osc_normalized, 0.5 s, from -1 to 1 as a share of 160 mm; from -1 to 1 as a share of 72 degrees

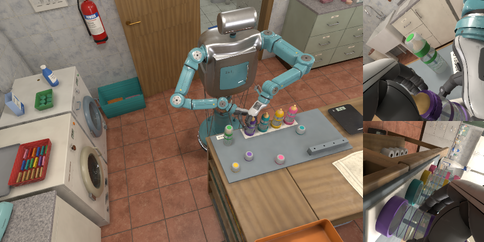R 486 -34 935, 87 14 -47, -17 99 -2, 45, tips 14 16 124, 21 76 126, 5 76 125. L 489 -35 993, 0 1 -100, -48 88 1, 55, tips 15 -12 124, 21 -82 125, 4 -82 125. Base. Camera 1248 -567 2063, -64 9 -76, 25 96 -9

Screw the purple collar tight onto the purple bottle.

[0.000, 0.000, 0.000, 0.000, 0.000, 0.000, 0.38, 0.000, 0.000, 0.000, 0.000, 0.000, 0.000, 0.000, 0.000, 0.000, 0.010, -0.004, -0.001, -0.003, -0.001, 0.761, -0.14, 0.000, 0.000, 0.000, 0.000, 0.000, 0.000, 0.000, 0.000, 0.000, 0.000, 0.000, 0.000]
